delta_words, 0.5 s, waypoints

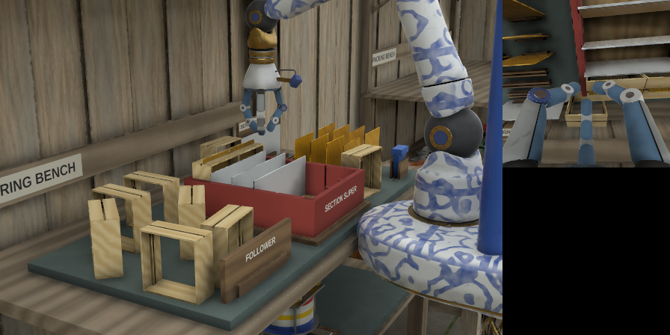R 21 337 1544, 0 100 3, -91 1 -42, 22, tips 0 -19 146, 17 10 147, -16 10 146. Base. Camera 1373, 0 27 96, 100 1 0

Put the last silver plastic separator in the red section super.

R left 41 down 16 away 155 tipnear 1 ccw 4 tipright 1t500500500i500500500m500500500 B500500500
